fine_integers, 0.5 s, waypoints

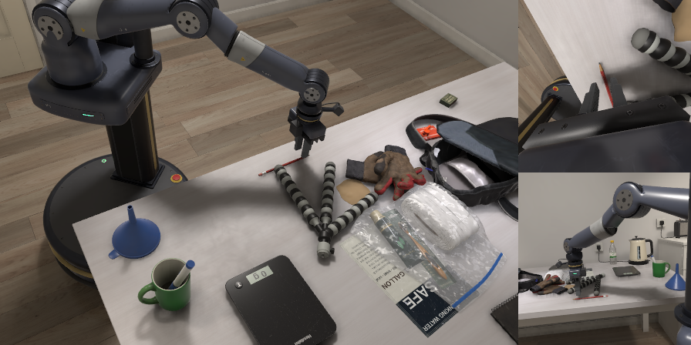R 50 665 41, 0 0 -100, 70 71 0, 24. Camera 1011 715 964, -67 -11 -74, -24 97 7
4974,66517,4145,11956,29007,-9,2367

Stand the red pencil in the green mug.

4922,66349,1118,12057,28969,1,2373
